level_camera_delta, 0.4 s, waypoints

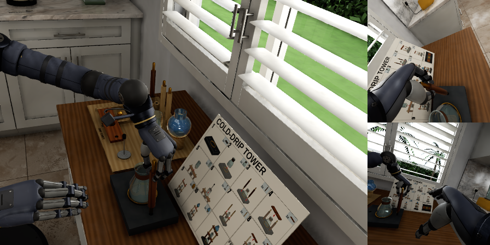R -199 522 469, 48 73 49, 82 -57 5, 96, tips 15 -12 123, 21 106 124, 4 106 125, -13 107 122, -28 104 102. L -17 609 672, -2 100 0, -78 -2 62, 14, tips 14 -29 124, 24 -58 126, 6 -58 125, -10 -42 57, -21 -40 54. Base. Camera 1562, 6 55 84, 99 -10 0

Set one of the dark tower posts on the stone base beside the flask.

R500499501499500501500 L500513501500500499486t502485496i498508497m500506497r500501500l501500500 B500500500
